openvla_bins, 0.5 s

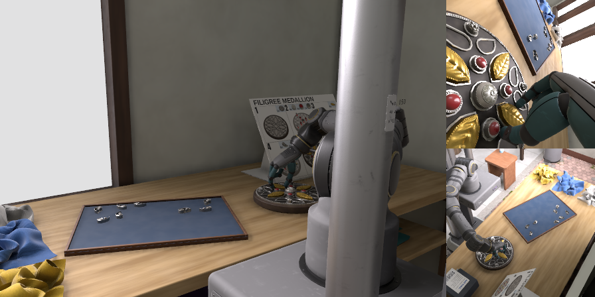R 162 104 1129, -10 89 44, -94 6 -33, 21, tips 12 15 105, 13 60 104, 5 37 58. Base. Camera 373, 0 -98 -21

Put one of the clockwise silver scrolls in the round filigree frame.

110 108 112 120 156 132 71 128 129 128 128 127 129 128 128 130 128 128 128
